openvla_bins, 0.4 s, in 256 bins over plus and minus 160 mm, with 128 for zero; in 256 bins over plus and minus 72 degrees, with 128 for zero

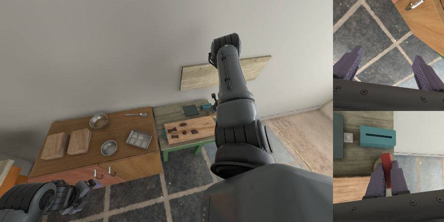R 373 -20 929, 17 3 98, 85 -51 -13, 15. L -348 379 531, -1 56 83, 60 -66 45, 94. Base. Head -72 53. Camera 829, 0 -61 -80

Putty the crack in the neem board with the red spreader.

112 132 124 128 128 128 0 128 128 128 128 128 128 255 128 128 128 128 128
